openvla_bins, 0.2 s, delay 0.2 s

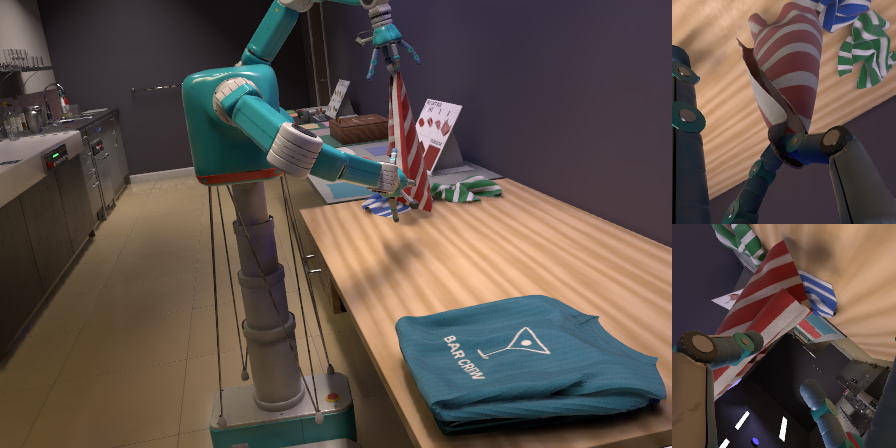R 165 -106 1662, 25 3 97, -97 3 25, 42, tips 0 -29 122, 95 0 109, 0 27 122, -94 0 111. L 174 -452 1771, 30 92 24, -25 -16 95, 0, tips 0 3 118, 83 0 119, 0 -5 120, -75 0 122. Base. Camera 1357, -11 -95 -29

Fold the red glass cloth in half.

125 127 139 129 152 137 89 128 128 128 128 128 128 128 128 128 128 128 128 128 128 128 128 128 128 0 128 128 128 128 128 128 128 128 128 128 128 128 128 128 128
